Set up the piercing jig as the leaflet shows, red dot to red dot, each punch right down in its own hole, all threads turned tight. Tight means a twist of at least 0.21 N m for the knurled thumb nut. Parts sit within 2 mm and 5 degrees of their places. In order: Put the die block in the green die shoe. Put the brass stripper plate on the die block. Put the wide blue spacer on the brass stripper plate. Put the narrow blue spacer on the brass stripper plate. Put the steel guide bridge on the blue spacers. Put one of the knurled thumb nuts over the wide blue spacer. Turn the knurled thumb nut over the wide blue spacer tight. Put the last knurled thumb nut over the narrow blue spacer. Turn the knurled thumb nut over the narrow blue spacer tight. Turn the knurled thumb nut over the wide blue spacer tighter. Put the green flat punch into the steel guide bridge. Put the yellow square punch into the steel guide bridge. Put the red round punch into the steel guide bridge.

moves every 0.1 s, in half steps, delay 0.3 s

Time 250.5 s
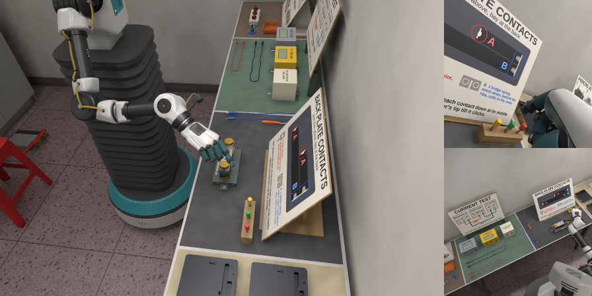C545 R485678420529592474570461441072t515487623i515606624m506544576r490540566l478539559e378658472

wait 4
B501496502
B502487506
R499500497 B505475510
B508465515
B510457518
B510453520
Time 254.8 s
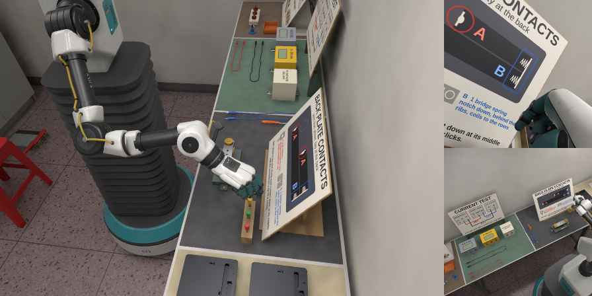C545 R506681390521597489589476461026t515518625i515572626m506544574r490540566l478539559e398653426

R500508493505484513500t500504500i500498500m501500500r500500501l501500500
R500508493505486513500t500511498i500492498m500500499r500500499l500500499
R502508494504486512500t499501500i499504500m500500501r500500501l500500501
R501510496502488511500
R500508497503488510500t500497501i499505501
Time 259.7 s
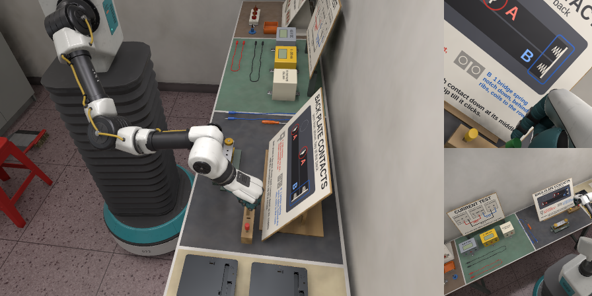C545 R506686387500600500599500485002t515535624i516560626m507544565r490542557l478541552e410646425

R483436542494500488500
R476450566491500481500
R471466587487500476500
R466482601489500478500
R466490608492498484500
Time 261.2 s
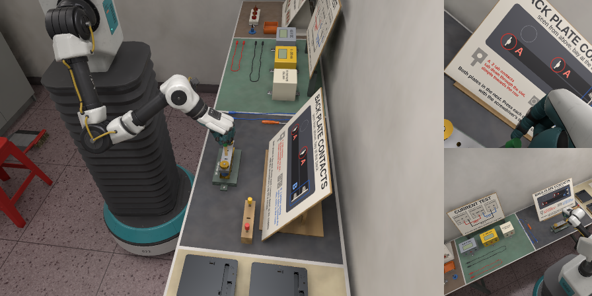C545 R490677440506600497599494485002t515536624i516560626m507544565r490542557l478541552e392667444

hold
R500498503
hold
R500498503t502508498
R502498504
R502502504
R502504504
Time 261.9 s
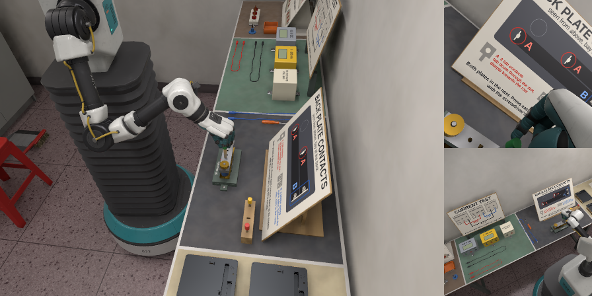C545 R490680441505600498599495485002t515535624i516560626m507544565r490542557l478541552e391668447

R500506503
R499506502
R498504503
hold
hold
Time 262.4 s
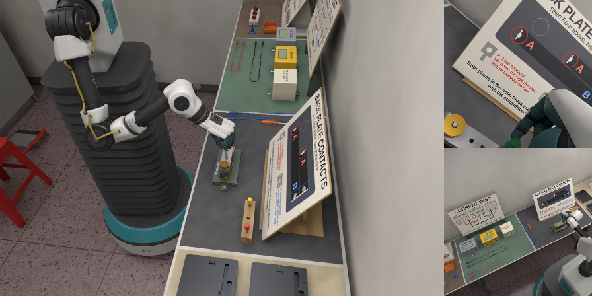C545 R490682441505600498599494485002t516536624i516560626m507544565r490542557l478541552e392669448

hold
R500496500
R499488502
hold
R500492503
hold
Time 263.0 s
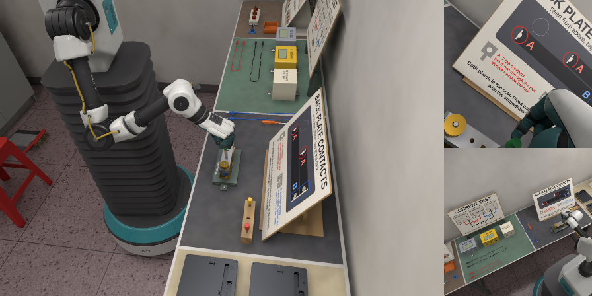C545 R490681441505600498599495485002t516536625i516560626m507544565r490542557l478541552e392669447

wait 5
R500496503
hold
R500498503
hold
R502498501497496500500
R500498500497490500500
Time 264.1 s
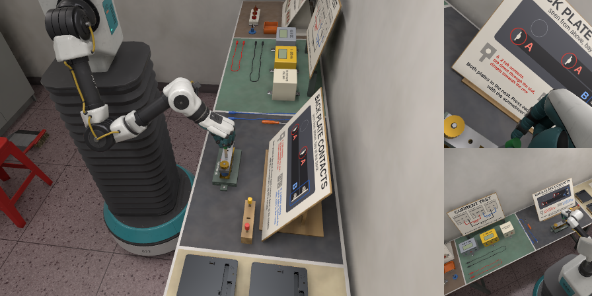C545 R490680441505600498599495485002t516536625i516560626m507544565r490542557l478541552e392669447

R500500500497488500500
R499504502
R499506502
R499506502
R499504502
R499504502
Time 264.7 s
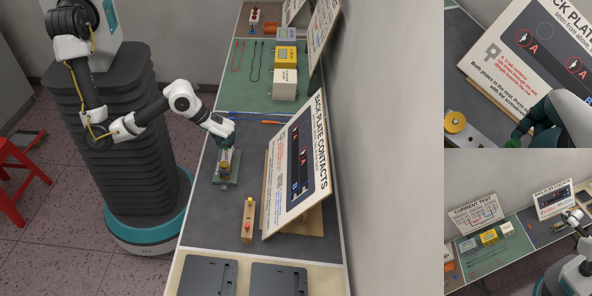C545 R490682441505600496599495491002t516536625i516560626m507544565r490542557l478541552e391668446

hold
hold
R500496503
R500488503
hold
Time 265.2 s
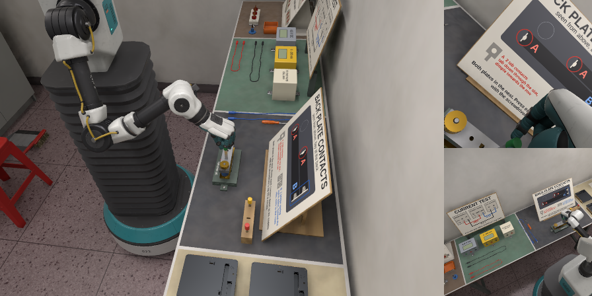C545 R490682441505600496599494491002t516536625i516560626m507544565r490542557l478541552e391668446

hold
hold
R498496503502502501500t500508498
R498496503502504501500
R499498502
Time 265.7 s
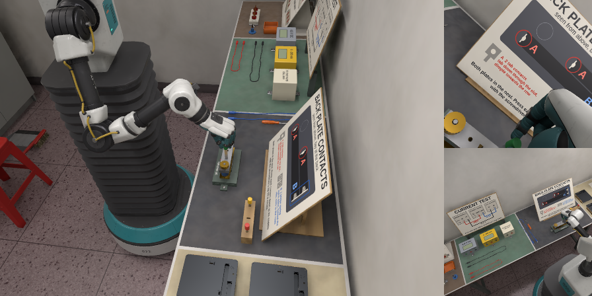C545 R490681441505600496599495491002t516536625i516560626m507544565r490542557l478541552e392668446

R499504502
R499506502
R499506502
hold
hold
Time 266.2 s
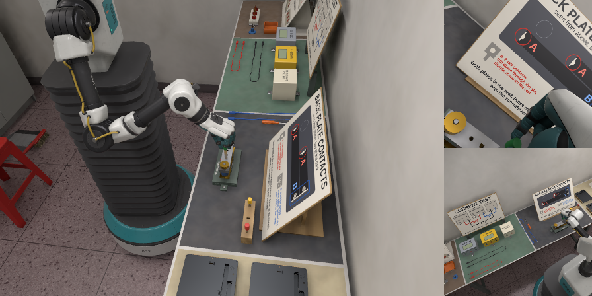C545 R490682441504600497599496489002t515536625i516560626m507544565r490542557l478541552e391668446

hold
R501506506499502502500
R501514506498504503500
R501522506
R500526503
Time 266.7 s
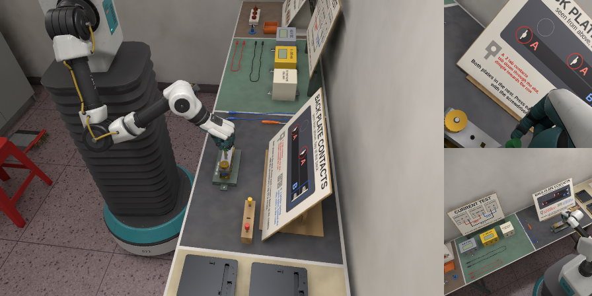C545 R490683441504600497599496489002t515536625i516560626m507544565r490542557l478541552e391668447

R499526502
R499522502
R499518502
R499514502
R500514503
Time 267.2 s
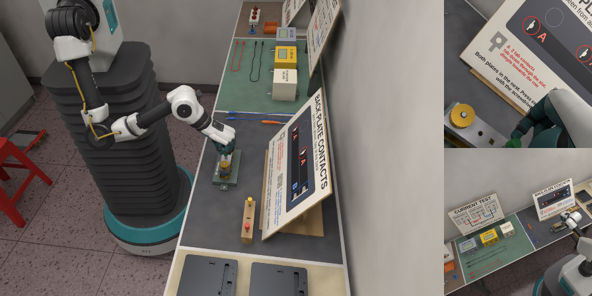C545 R490690441503600496599497488002t515536625i516560626m507544565r490542557l478541552e390670451

R500514503
hold
hold
hold
hold
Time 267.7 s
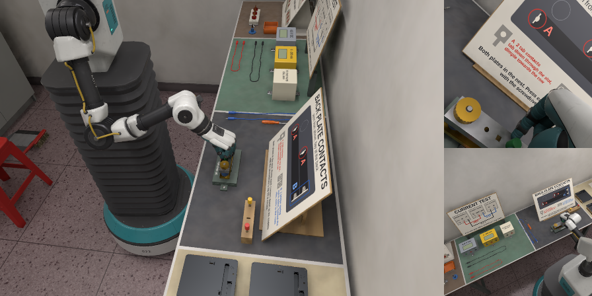C545 R490694441503600496599497488002t515536625i516560626m507544565r490542557l478541552e389671453

Rt501506498i501494498
Rt500502499i500498499
Rt500499500i500501500
Rt500497500i500503500
Rt500495500i499505500
Rt500489500i499510500m500499503r500500503l500500502
R499498502t500492500i500506500m500498504r500499504l500500503
Rm500500507l500499504
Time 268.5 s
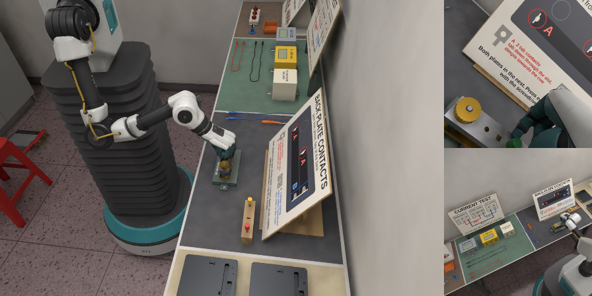C545 R490694441503600496599497488006t515533625i515563626m507544565r490542557l478541552e389671453

Rt500499500i500499500l501498505
R500496503r500500502l501498503
Rm500500502l501499503
Rm500500502r500500502
Rr500500502
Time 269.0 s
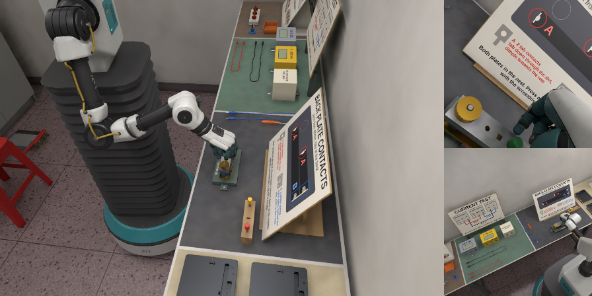C545 R490694441503600496599497488016t515525625i515569626m507544572r490541562l479539558e389671453

Rr500500502l500500501
Rr500500502
R499494502
R501472498500500497500
R505450489498502496500
R516444463497502490500
R526450435493500485500
R535464412494500484500
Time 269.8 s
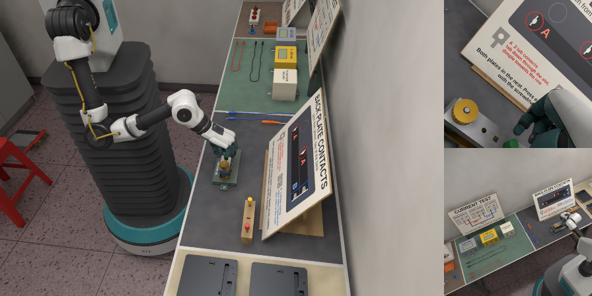C545 R491689440504600495599495487016t515525625i515569626m507543574r490541566l479539560e390670450

R540478401496502488500
R544494396501502498500
R545506397506502509500
R545518402510502517500
R540526416511502520500
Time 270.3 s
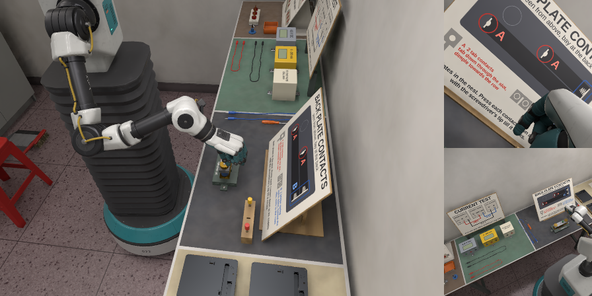C545 R500682417513599493598486487016t515525625i515569626m507543574r490541566l479539560e393658430

R525534447507502515500
R509536480503500507500
R501524498
hold
hold
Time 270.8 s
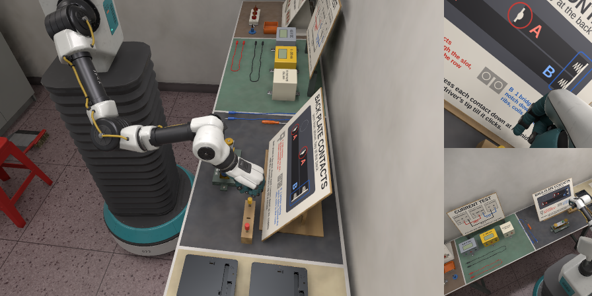C545 R508690399500600500599500485016t515525625i515569626m507543574r490541566l479539560e410652430

R498498503
hold
hold
R498496503
hold
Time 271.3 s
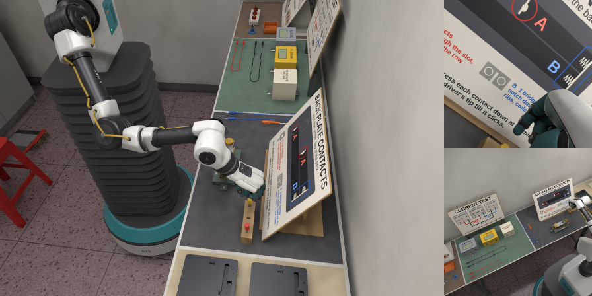C545 R508691398500600500599500485016t515525625i515569626m507543574r490541566l479539560e410652431

R496496502
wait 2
R499510502
R499524502500502500500
R499530502
R499526502
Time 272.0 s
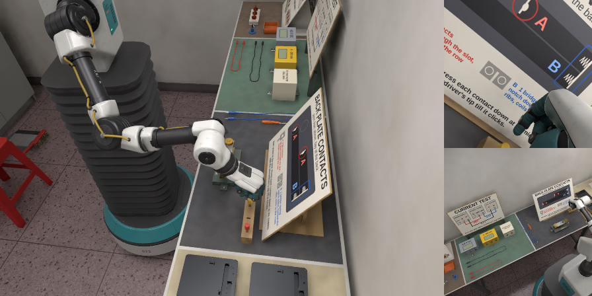C545 R508691398500600500599500485016t515525625i515569626m507543574r490541566l479539560e410653431

R499512502
R498502503
hold
hold
hold
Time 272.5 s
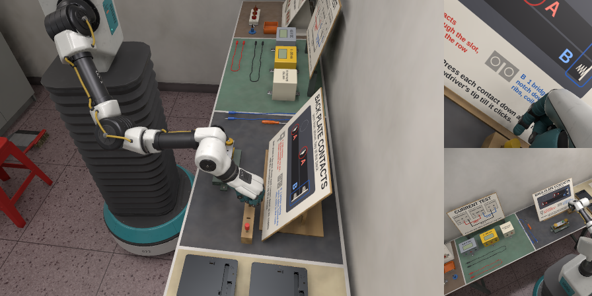C545 R508698398500600500599500484016t515525625i515569626m507543574r490541566l479539560e410654433

hold
R499494502
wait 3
Rt500506500i500494500
hold
Rt500506500i500494500
Rt500505500i501493500
Rt500505500i501494500
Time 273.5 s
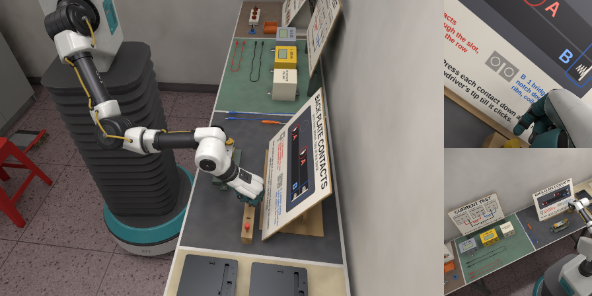C545 R508698398500600500599500484012t515528625i515566626m507543574r490541566l479539560e410654433

Rt500505500i501493500
Rt500502499i500497499
Rt500506498i501493497m500500499r500500499l500500499
Rt501508497i502492497m500500497r500500497l501500497
Rt501509497i502491497
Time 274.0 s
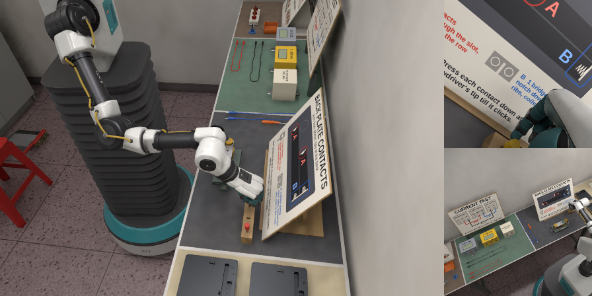C545 R508698398500600500599500484003t515533625i516559627m507544574r490541566l479539560e410654433

R498490503i501492498m500500497r500500497
R498482503t501508498m500500497r500500497l500500498
R499470502m500500497l500500498
R499458502i501491497m500500497r500500497l500500498
R499450502m500500497l500501498
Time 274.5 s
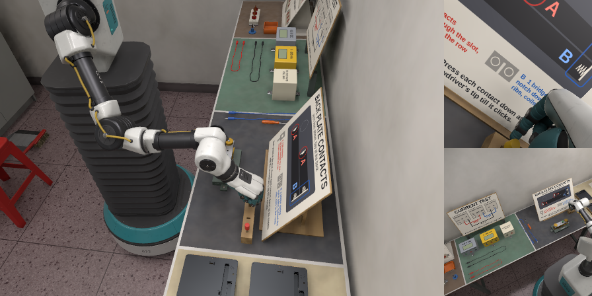C545 R508696399500600500599500484002t515534624i516558626m507544570r490541562l479539556e410654432

R497452500
R499464502m500500497r499501498l500501498
R499480502
hold
R498496503
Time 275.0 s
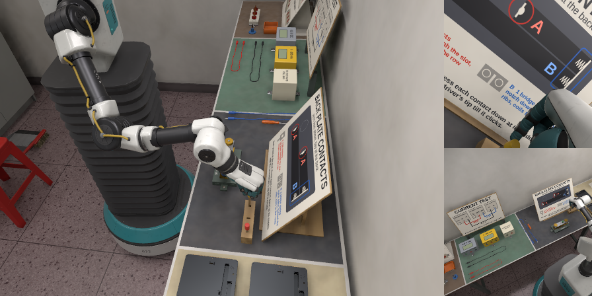C545 R508687398500600500599500484003t515533624i516558626m507544566r491541559l479540554e410651429

hold
R498484503
R497460505501500498500
R493438517499500494500
R484430537494500491500
R473440562492500484500
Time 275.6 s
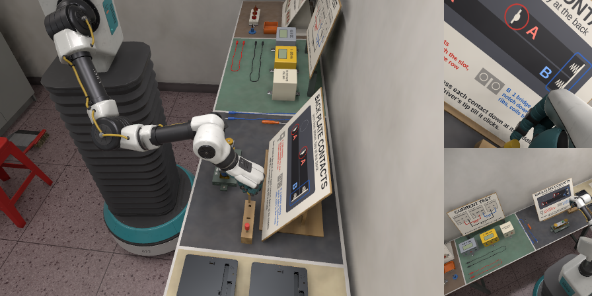C545 R508684399500600500599500484003t515533624i516558626m507544564r490541558l478541553e409650428

R466458586491500479500
R461476600491500481500
R460488609495500489500
R463498608502500501500
R466506611507500515500
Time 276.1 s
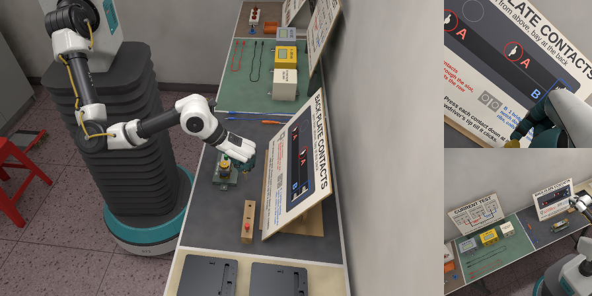C545 R503671413513599494598486484003t515533624i516558626m507544564r490541558l478541553e395653426

R471514600511500522500
R478524583511500522500
R483534559509500519500
R490538532505498511500
R495530514
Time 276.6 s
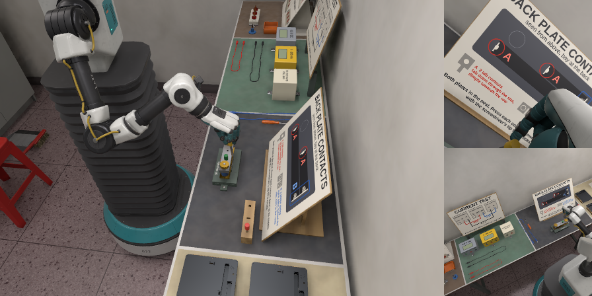C545 R493672439506600497598494483003t515533624i516558626m507544564r490541558l478541553e398667448

R498514503502500501500
hold
hold
hold
hold
